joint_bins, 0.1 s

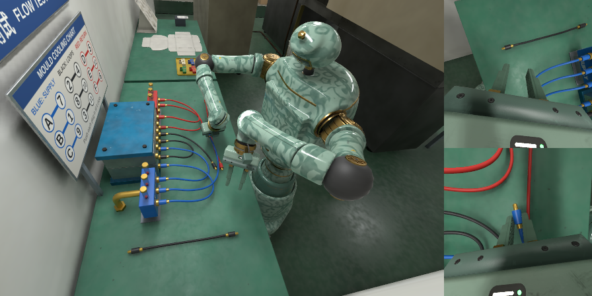R joints 100 24 -113 114 -139 120 -40, 397 -170 56, 2 -46 -89, -100 -2 -1, 16. L joints 126 40 -112 126 -134 115 -85, 446 228 206, 29 37 -88, 78 -62 0, 34. Torso joints 292. Base. Camera 665 543 790, -30 -61 -74, -93 35 9

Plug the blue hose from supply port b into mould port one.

137 127 128 133 130 127 117 1 128 128 128 128 128 128 128 78 128 128 128 128
